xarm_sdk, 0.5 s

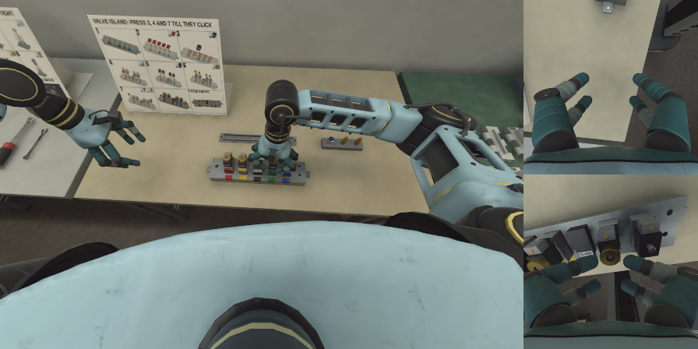R 340 -57 92, -15 5 -99, -33 -94 0, 27, tips 19 -21 109, 19 22 109, -19 21 109, -19 -21 109. L 388 322 165, 0 -22 -98, -100 2 0, 58, tips 19 37 131, 19 -37 131, -19 -36 131, -19 37 131. Base. Camera 112 -4 574, 39 -4 -92, -9 -100 0
right.set_servo_cartesian([340.4, -57.0, 91.9, -179.9, 9.1, -19.2])
right.set_gripper_position(205)
right.move_thumb(18.6, -21.3, 108.9)
right.move_index(18.6, 21.9, 108.9)
right.move_middle(-18.6, 21.4, 109.2)
right.move_ring(-18.6, -21.3, 108.9)
left.set_servo_cartesian([387.9, 321.6, 165.5, -179.8, -12.5, -91.3])
left.set_gripper_position(439)
left.move_thumb(18.6, 37.1, 131.2)
left.move_index(18.6, -36.8, 131.3)
left.move_middle(-18.6, -36.3, 130.8)
left.move_ring(-18.6, 36.8, 131.0)
base.move(0.0, 0.0, 0.0)

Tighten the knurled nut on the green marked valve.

right.set_servo_cartesian([339.5, -64.4, 92.0, -179.9, 9.1, 1.3])
right.move_thumb(18.6, -21.2, 108.9)
right.move_index(18.6, 22.0, 109.0)
right.move_middle(-18.6, 21.6, 109.4)
right.move_ring(-18.6, -20.9, 109.2)
left.set_gripper_position(442)
left.move_thumb(18.6, 36.7, 131.1)
left.move_index(18.6, -36.6, 131.3)
left.move_middle(-18.6, -36.2, 130.7)
left.move_ring(-18.6, 37.1, 131.1)
base.move(0.2, 0.0, 0.0)
